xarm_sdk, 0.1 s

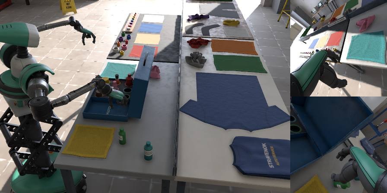R 393 -486 987, 0 0 -100, 95 -31 0, 52, tips 15 13 125, 24 80 125, 6 81 125, -10 40 66, -22 39 60. L 633 312 1040, 0 0 -100, -99 11 0, 66, tips 15 -6 125, 23 -88 126, 6 -87 126, -10 -40 66, -22 -39 59. Base. Camera -284 -1634 2002, 50 64 -58, 79 -61 0
right.set_servo_cartesian([392.5, -486.1, 987.3, -179.9, 0.0, 72.2])
right.set_gripper_position(462)
right.move_thumb(14.8, 13.2, 124.6)
right.move_index(24.1, 80.2, 125.2)
right.move_middle(6.1, 80.5, 125.2)
right.move_ring(-10.2, 40.3, 66.0)
right.move_little(-21.6, 38.6, 59.9)
left.set_servo_cartesian([632.9, 311.7, 1040.4, 179.9, -0.2, -96.4])
left.set_gripper_position(589)
left.move_thumb(15.2, -5.8, 124.6)
left.move_index(23.4, -87.6, 125.8)
left.move_middle(6.2, -87.0, 125.7)
left.move_ring(-9.7, -40.3, 65.8)
left.move_little(-21.6, -39.2, 59.4)
base.move(0.0, 0.0, 0.0)

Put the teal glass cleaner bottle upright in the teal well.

right.set_servo_cartesian([380.1, -531.9, 988.9, -179.9, 0.0, 69.2])
right.set_gripper_position(461)
right.move_thumb(14.9, 13.2, 124.7)
right.move_index(24.0, 80.4, 125.2)
right.move_ring(-10.3, 40.4, 65.4)
right.move_little(-21.3, 38.6, 60.0)
left.set_servo_cartesian([633.1, 311.8, 1040.2, 179.9, -0.2, -96.4])
left.set_gripper_position(590)
left.move_thumb(14.7, -5.8, 124.6)
left.move_index(23.4, -87.8, 125.8)
left.move_middle(6.1, -87.2, 125.8)
left.move_ring(-9.7, -40.2, 65.9)
left.move_little(-21.4, -39.4, 59.1)
base.move(-0.1, -0.1, 0.0)
